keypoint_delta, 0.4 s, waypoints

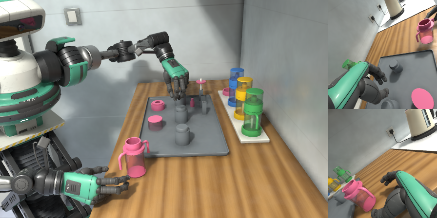R -162 470 618, 62 34 71, 76 0 -65, 74, tips 15 2 124, 24 91 125, 6 91 125, -10 40 66, -22 39 60. L 20 376 956, 1 100 -1, -58 1 82, 15, tips 15 -32 124, 24 -61 125, 6 -62 125, -10 -40 66, -22 -39 59. Base. Camera 516, -2 41 91, 100 5 0

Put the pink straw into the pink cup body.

R500500500497499502504499496t500500500i500499500m500499500r500500500l500500500 L564500634500500508500501497t500501501i500499500m500499501r500500500l500500500 B500500500
